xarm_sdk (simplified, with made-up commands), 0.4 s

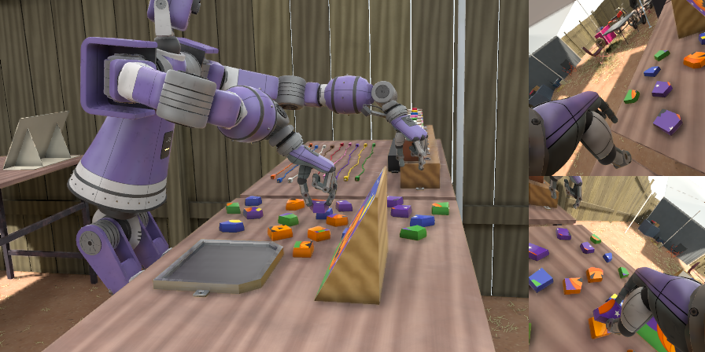R 468 -98 930, 1 1 -100, 99 16 1, 18, tips 15 24 124, 15 68 125, 6 45 63, -10 42 56. L 671 277 944, 4 5 -100, -76 65 0, 37, tips 15 -11 125, 16 -82 126, 6 -43 74, -10 -40 66. Base. Camera 696 -1352 1252, -27 94 -20, 96 26 -6
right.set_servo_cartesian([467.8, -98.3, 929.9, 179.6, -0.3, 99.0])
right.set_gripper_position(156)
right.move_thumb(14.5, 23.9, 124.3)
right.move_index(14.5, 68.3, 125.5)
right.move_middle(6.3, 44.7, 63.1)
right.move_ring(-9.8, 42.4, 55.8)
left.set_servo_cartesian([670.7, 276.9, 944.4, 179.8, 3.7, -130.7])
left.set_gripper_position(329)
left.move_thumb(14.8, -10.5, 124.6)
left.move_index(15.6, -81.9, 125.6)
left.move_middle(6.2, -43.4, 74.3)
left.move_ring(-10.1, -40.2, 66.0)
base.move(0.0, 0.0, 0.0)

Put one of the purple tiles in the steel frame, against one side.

right.set_servo_cartesian([407.4, -197.4, 928.7, 179.8, 0.0, 99.2])
right.set_gripper_position(22)
right.move_thumb(16.0, 37.2, 121.5)
right.move_index(16.8, 55.3, 122.6)
right.move_ring(-9.8, 42.3, 56.0)
left.set_servo_cartesian([697.7, 260.7, 918.9, 179.8, 9.8, -126.8])
left.set_gripper_position(304)
left.move_thumb(15.1, -12.7, 124.2)
left.move_index(15.3, -80.8, 125.7)
left.move_middle(6.2, -43.6, 74.9)
left.move_ring(-10.1, -40.2, 66.5)
base.move(-0.1, -0.1, 0.0)
